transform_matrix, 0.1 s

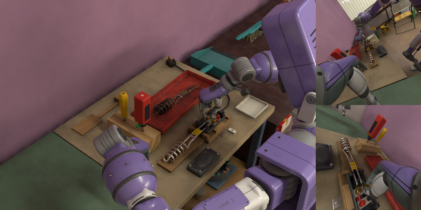R 483 -91 904, 0 1 -100, 72 69 0, 2, tips 15 35 124, 16 58 125, 6 45 62, -10 43 56. L 435 324 984, 1 0 -100, -23 97 0, 66, tips 15 8 124, 16 -102 125, 6 -43 74, -10 -40 66. Base. Camera -154 909 1926, 51 -57 -64, -74 -68 2
right matrix: -0.692 0.721 -0.005 0.483 0.721 0.692 0.007 -0.091 0.008 0.002 -1.000 0.904; gripper: 0.002; thumb: 0.015 0.035 0.124; index: 0.016 0.058 0.125; middle: 0.006 0.045 0.062; ring: -0.010 0.043 0.056
left matrix: -0.974 -0.226 0.008 0.435 -0.226 0.974 -0.001 0.324 -0.008 -0.003 -1.000 0.984; gripper: 0.066; thumb: 0.015 0.008 0.124; index: 0.016 -0.102 0.125; middle: 0.006 -0.043 0.074; ring: -0.010 -0.040 0.066
base: 0.000 0.000 0.000

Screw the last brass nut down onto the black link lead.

right matrix: -0.694 0.720 -0.005 0.483 0.720 0.694 0.005 -0.092 0.007 0.000 -1.000 0.904; gripper: 0.000; thumb: 0.015 0.036 0.124; index: 0.016 0.056 0.125; middle: 0.006 0.045 0.064; ring: -0.010 0.042 0.057
left matrix: -0.974 -0.226 0.008 0.435 -0.226 0.974 0.001 0.324 -0.008 -0.001 -1.000 0.984; middle: 0.006 -0.044 0.074
